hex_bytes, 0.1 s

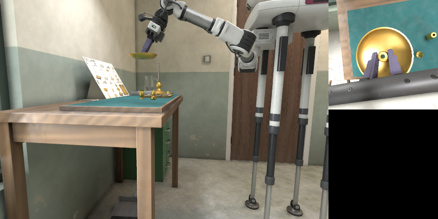R -90 -139 859, -48 88 1, 4 1 100, 21. Base. Camera 894, 0 12 99, 100 0 0

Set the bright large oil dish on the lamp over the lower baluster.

83B8E075C800800800E2F800800800
